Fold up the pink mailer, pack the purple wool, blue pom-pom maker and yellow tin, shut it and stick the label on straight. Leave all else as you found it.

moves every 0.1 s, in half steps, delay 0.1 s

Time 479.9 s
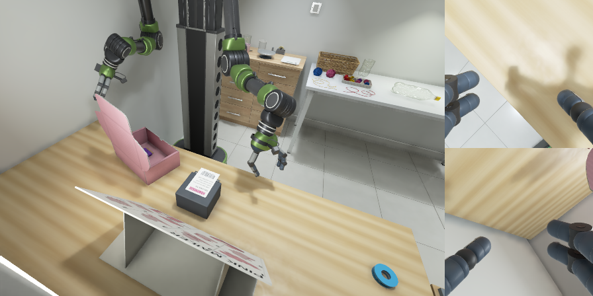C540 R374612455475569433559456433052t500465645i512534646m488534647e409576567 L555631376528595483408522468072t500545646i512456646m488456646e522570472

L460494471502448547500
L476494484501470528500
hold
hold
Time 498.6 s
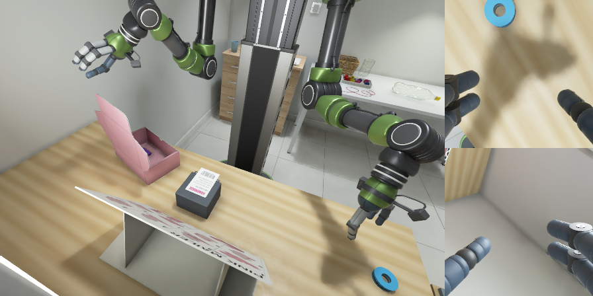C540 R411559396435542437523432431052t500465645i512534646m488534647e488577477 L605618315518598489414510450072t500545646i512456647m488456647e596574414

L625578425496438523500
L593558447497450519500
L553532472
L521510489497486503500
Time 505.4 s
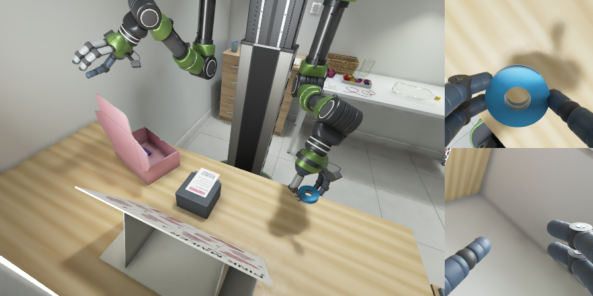C540 R411559396435542437523432431052t500465645i512534646m488534647e488577477 L574618345523596486407518468048t500532645i512469646m488466646e593577442

L367438598504552490500
L360448592505554491500
L350464583504554494500
L345480575504554498500
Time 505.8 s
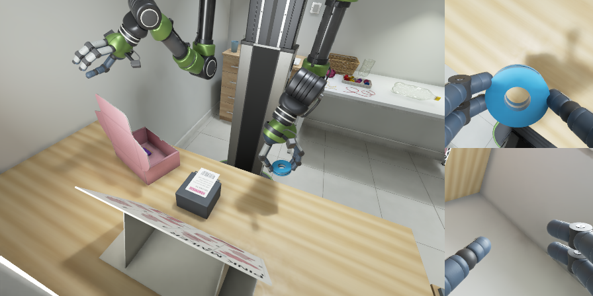C540 R411559396435542437523432431052t500465645i512534646m488534647e488577477 L554608360525595480403525495048t500532645i512469646m488466646e596577444

L339496566504552500500
L337510562506550504500
L336518559507546506500
L335526557507542508500
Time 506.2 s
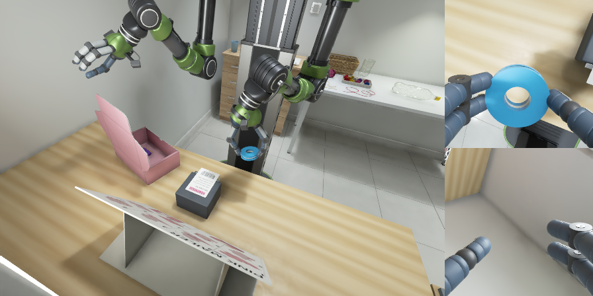C540 R411559396435542437523432431052t500465645i512534646m488534647e488577477 L530606371521595475406526522048t500532645i512469646m488466646e593578438

L336532559508538510500
L336536559509534511500
L339540562511532511500
L341542565512530513500
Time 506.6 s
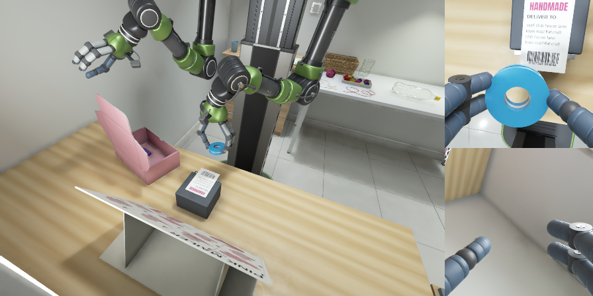C540 R411559396435542437523432431052t500465645i512534646m488534647e488577477 L504610380512596475412522543048t500532645i512469646m488466646e583577431

L344544568512526513500
L346544572512524514500
L350544577514520514500
L351546580515518515500
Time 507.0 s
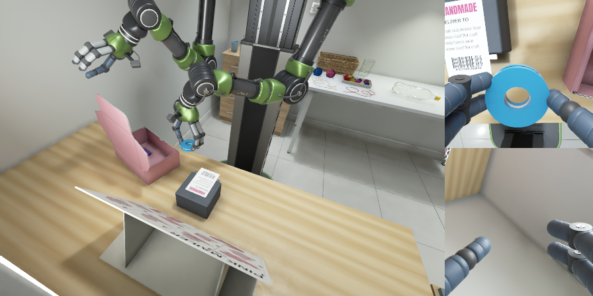C540 R411559396435542437523432431052t500465645i512534646m488534647e488577477 L479617391503598480419515557048t500532645i512469646m488466646e569574427

L353546584515514515500
L362544585515512515500
L400530563
L444516538507504508500
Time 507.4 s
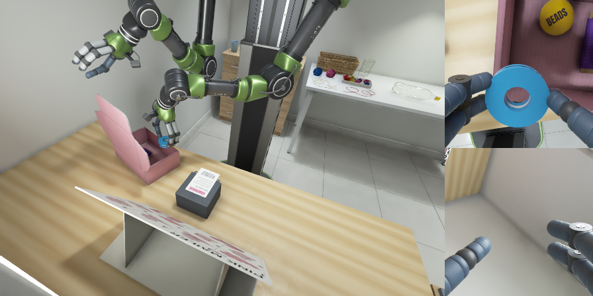C540 R411559396435542437523432431052t500465645i512534646m488534647e488577477 L456625404495599487424505564048t500532645i512469646m488466646e554569426

hold
hold
L500498500
hold
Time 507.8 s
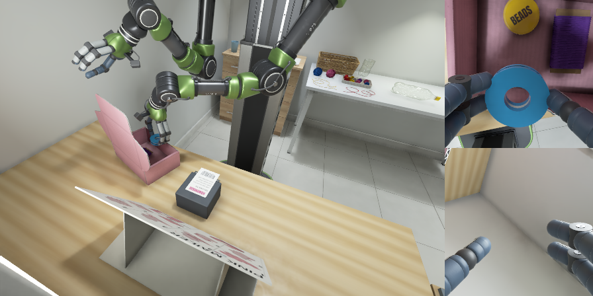C540 R411559396435542437523432431052t500465645i512534646m488534647e488577477 L449627408492599490425501566048t500532645i512469646m488466646e550566426

hold
L499522498
L499544498
L499564498
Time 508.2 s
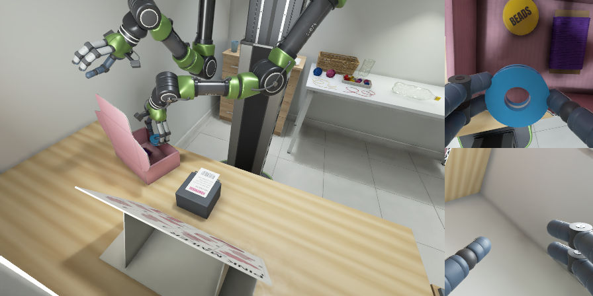C540 R411559396435542437523432431052t500465645i512534646m488534647e488577477 L448628408492599491425500566048t500532645i512469646m488466646e549566425

L498572496500502500500
L498586496
L498594496
L498586496
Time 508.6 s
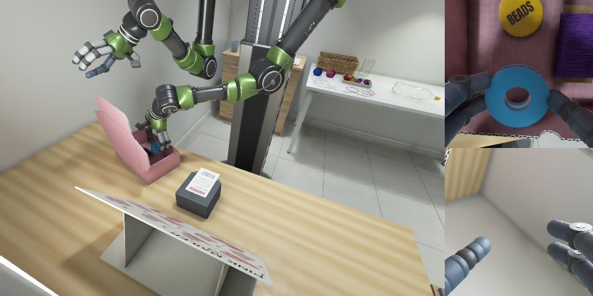C540 R411559396435542437523432431052t500465645i512534646m488534647e488577477 L448639408492599491425500566048t500532645i512469646m488466646e546565424

L501568497t500479495i500517496m500520495
L504540498t500493499i500506499m500507499
L504520500t500501500i500499500m500499500
L504506500t500502500i500498500m500498500
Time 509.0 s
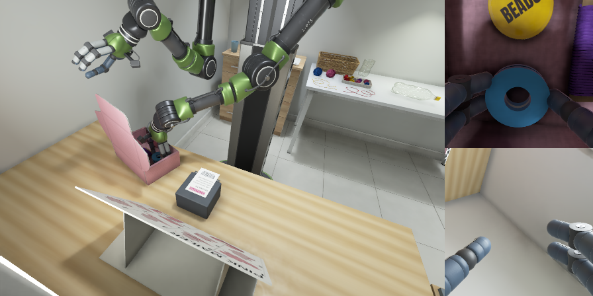C540 R411559396435542437523432431052t500465645i512534646m488534647e488577477 L447651407492599491425500567049t500533645i512468646m488466646e541561423

Lt500502500i500497500m500497500
Lt500503500i500496500m500496500
Lt500505500i500494500m500495500
Lm500497500
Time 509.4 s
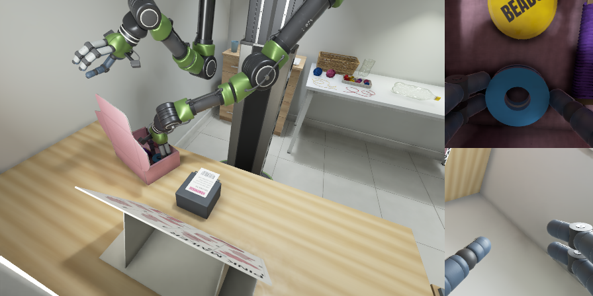C540 R411559396435542437523432431052t500465645i512534646m488534647e488577477 L448652407492599491425500567055t500536645i512465646m488463646e541561423

hold
hold
L503492501
L503460503
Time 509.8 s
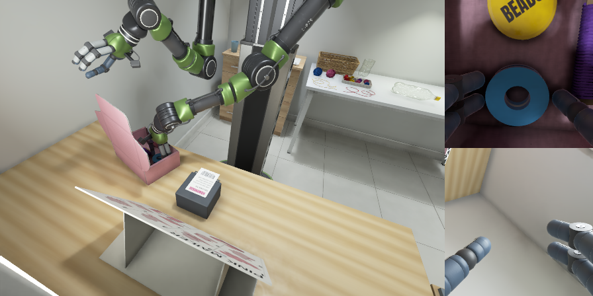C540 R411559396435542437523432431052t500465645i512534646m488534647e488577477 L447652407492599491425500567063t500540645i512461646m488460646e540561423

L504420505
L507384506
L507366508
L509374507
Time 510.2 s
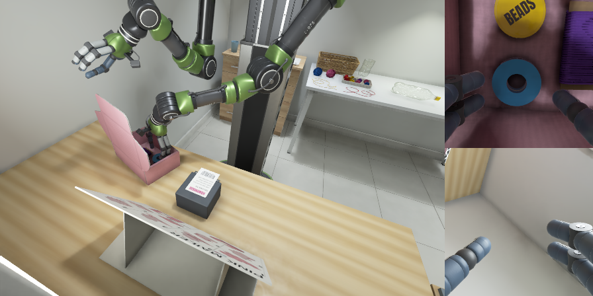C540 R411559396435542437523432431052t500465645i512534646m488534647e488577477 L448640407492599491425500567063t500540645i512461646m488460646e545564424

L507396506
L506434504
hold
hold
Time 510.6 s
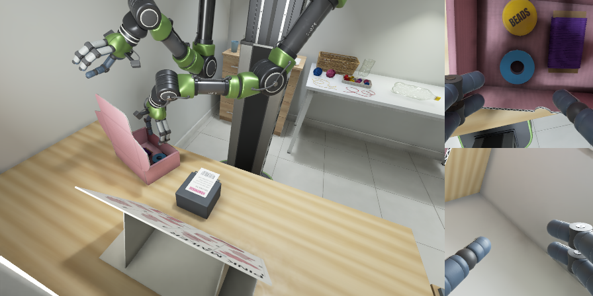C540 R411559396435542437523432431052t500465645i512534646m488534647e488577477 L448625408492599491425500567063t500540645i512461646m488460646e549566425

hold
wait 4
L504500500
hold
hold
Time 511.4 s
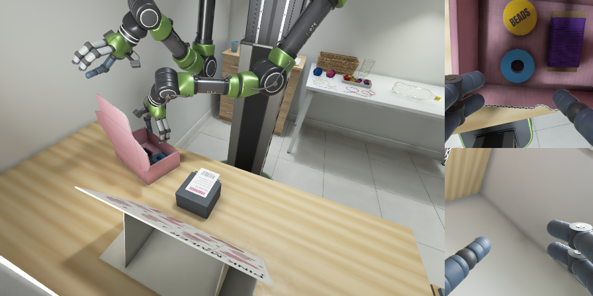C540 R411559396435542437523432431052t500465645i512534646m488534647e488577477 L449624408492599491425500567063t500540645i512461646m488460646e549566425

hold
R511496495512472504500t500504500i500496500m500496500 L502450480488512507500t500502500i500498500m500499500
R520492490526444506500t500505500i500495500m500495500 L504402457473524513500
R524488486537420511500t500505500m500495500 L507364432457538516500i500499500
R527486482540410514500t500505500i500495500m500495500 L513358417447544513500m500499500
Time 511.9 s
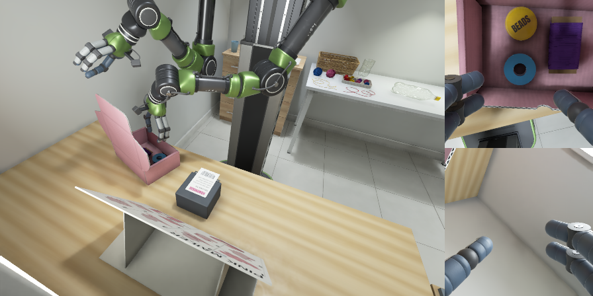C540 R412559395442545432532436430047t500468645i512531646m488531647e487577477 L448619406489598486429502570065t500542645i512459646m488460646e550567425

R525488481542408517500i500498500m500498500 L518364402437550511500
R520488481541408520500i500497500m500498500 L521370392431554507500
R515490485541408522500t500503499m500497499 L520376386426558500500
R510490487540408523500t500501500i500499500m500499500 L519380382424560494500
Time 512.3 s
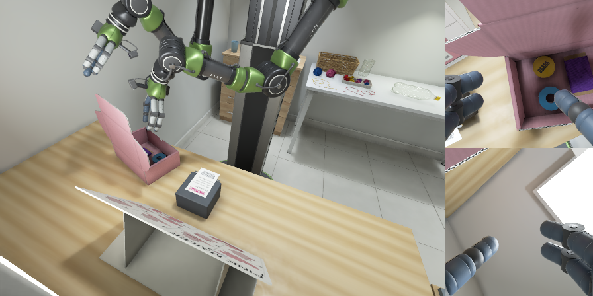C540 R416558392474558423568454443038t500472645i512528646m488528647e483577473 L450597391475589461448521583066t500542645i512459646m488459646e552568424

R503494492538408525500t500499500 L514384382422564489500
R494498496536408529500 L508390382422568484500
R482502499534408529500t500499500 L496396389424572479500
R474506500531408533500 L483400395428574473500
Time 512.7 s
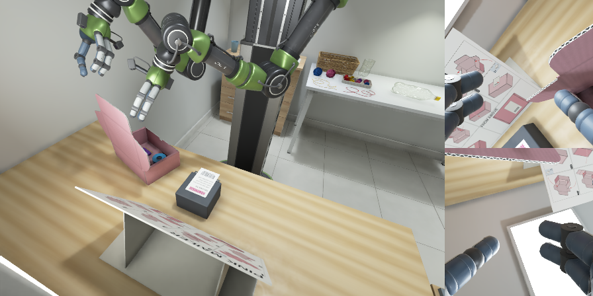C540 R417557390503573431594474477037t500473645i512527646m488527646e475574467 L452578371460569439478557579066t500542645i512459646m488459646e551566421

R461516499529406534500 L463404400434578471500
R451526496525406535500 L444406406438582471500
R438546491521406535500 L420406416446582474500
R432558487514410533500 L407408430457578479500
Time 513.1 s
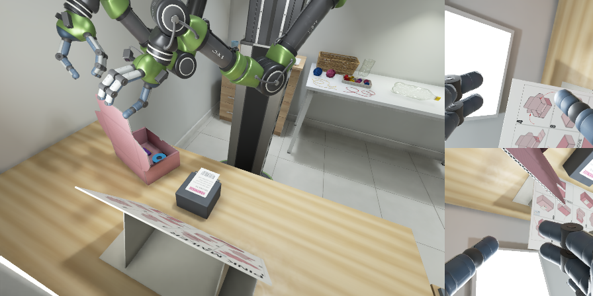C540 R412560390520585451597491524037t500472645i512527646m488527647e466571462 L446563354442552438517583553066t500542645i512459646m488459646e544561414

R448550489508434525500 L425430455471556488500
R469530493
L487484495
hold
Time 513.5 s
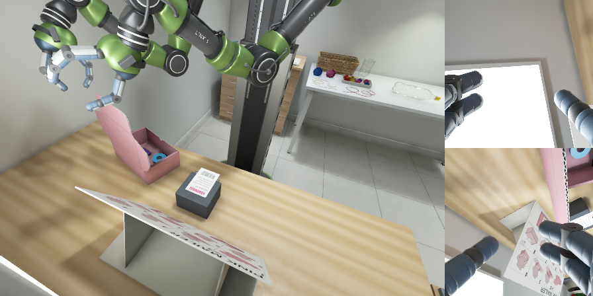C540 R403568388525591466580501560037t500472645i512527646m488527647e460568460 L433551346427547451539588527066t500542645i512459646m488459646e534550405

hold
L503498501500500500500
R503500501500500500500
B498498500
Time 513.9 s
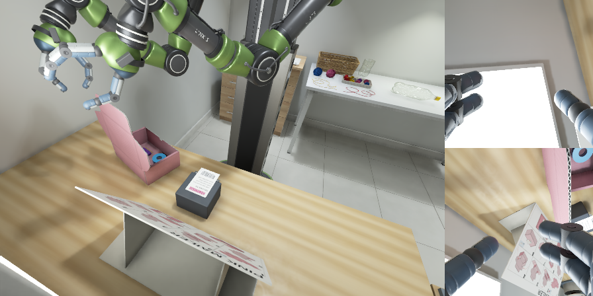C540 R403568389524591466579502561037t500472645i512527646m488527647e460568460 L433550346426547452539588525066t500542645i512459646m488459646e534550405

B491490500
B481478501
B471467501
B464459501
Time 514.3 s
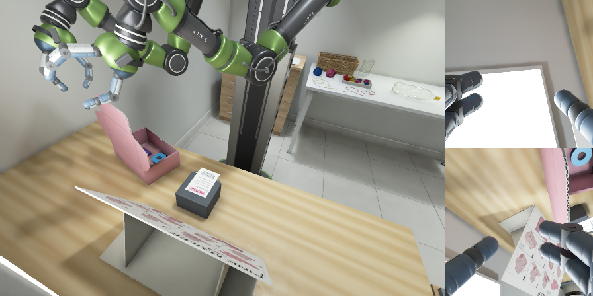C540 R402569392524591467579501561037t500472645i512527646m488527647e458569465 L431551348426547452539588526066t500542645i512459646m488459646e532550410

B460454501
B459453502
B462457502
B468464501
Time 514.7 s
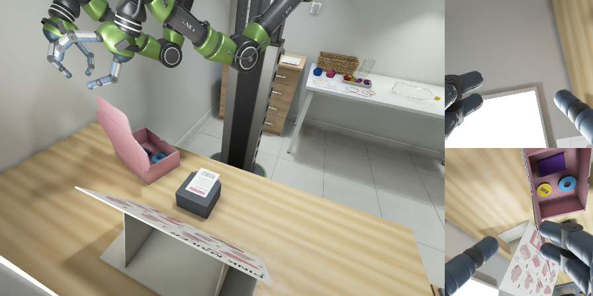C540 R391568415524591466579502562037t500472645i512527646m488527647e448569486 L421550373426547452539588525066t500542645i512459646m488459646e522550432

B476473501
B486484501
R505498496
hold
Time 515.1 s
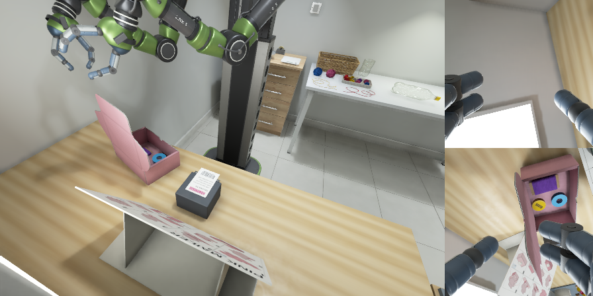C540 R385568429525591466578502562037t500472645i512527646m488527647e442568500 L415550386426547451539588526066t500542645i512459646m488459646e516550446

hold
hold
hold
hold
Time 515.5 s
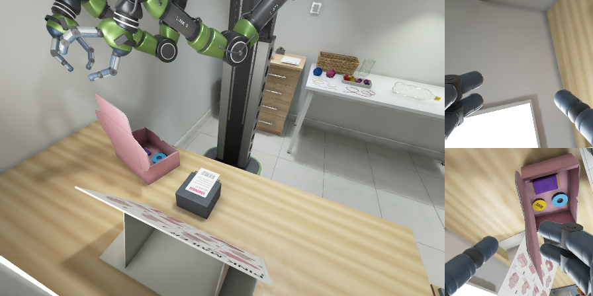C540 R386569427524591467578502562037t500472645i512527646m488527647e442568500 L416551384426547451539588526066t500542645i512459646m488459646e516550446

hold
hold
hold
hold
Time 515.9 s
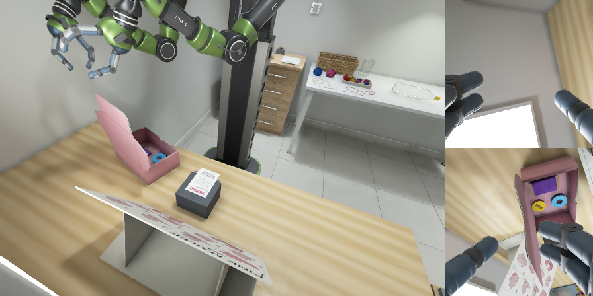C540 R385569429525591466578502562037t500472645i512527646m488527647e442569500 L415550386426547451539588526066t500542645i512459646m488459646e516550446

hold
hold
hold
R503502501 L503502501
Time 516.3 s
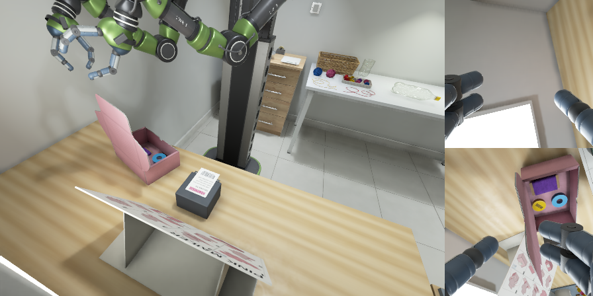C540 R385569428524591467578502562037t500472645i512527646m488527647e442568500 L416551385426547451539588526066t500542645i512459646m488459646e516550446

R504514500e499516498 L504514500e499514498
R504532500e499534498 L504534500e499532498
R504550500e499550498 L504552500e499550498
R503558501e500556500 L503558501e499556498
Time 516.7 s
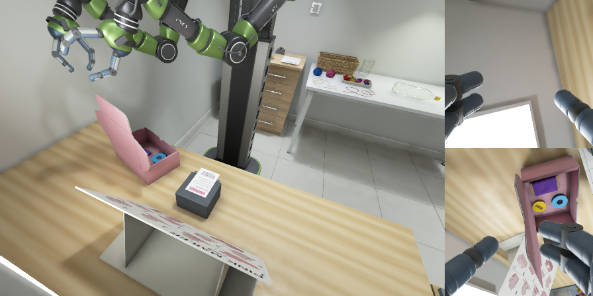C540 R385571428524591467578502562037t500472645i512527646m488527647e442570500 L416553385426547451539588526066t500542645i512459646m488459646e516551446

R501556502e499556498 L503556501e499556498
R503544501e497548497 L503542501e497548497
R503524501
L503508501
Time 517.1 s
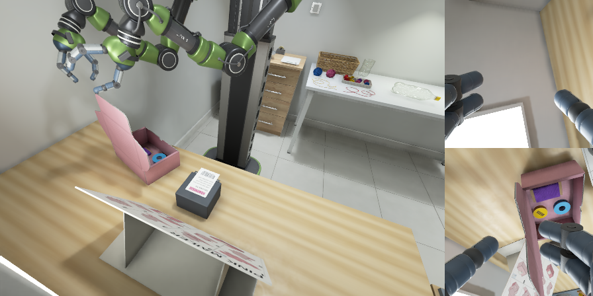C540 R385580428525591467578502562037t500472645i512527646m488527647e442579500 L416562385426547451539588526066t500542645i512459646m488459646e516560446

hold
hold
R508548503
R510588504501500502500
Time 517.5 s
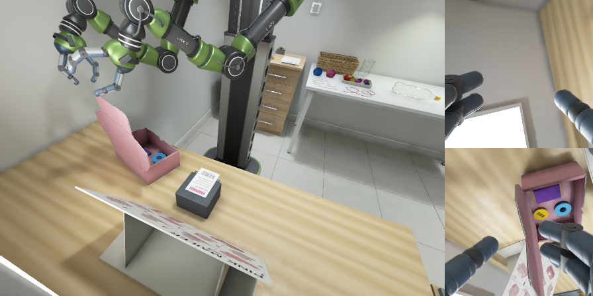C540 R385581428524591467578502562037t500472645i512527646m488527647e442581500 L415563385426547451539588526066t500542645i512459646m488459646e516562446

R510590504
hold
R503520503
hold
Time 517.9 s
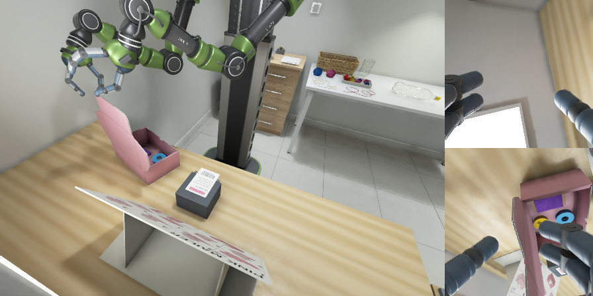C540 R386593429524591467578502562037t500472645i512527646m488527647e447584504 L415563385426547451539588526066t500542645i512459646m488459646e516562446

R503500501
hold
L506498504
L509500507500498500500
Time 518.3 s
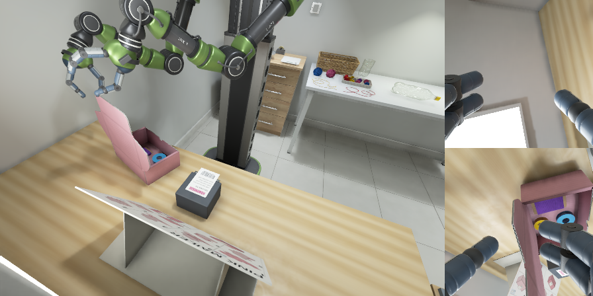C540 R386594429524591467578502562037t500472645i512527646m488527647e447584504 L415563385426547451539588526066t500542645i512459646m488459646e516562446

L506510504
L494528492
L491540489
L498544494
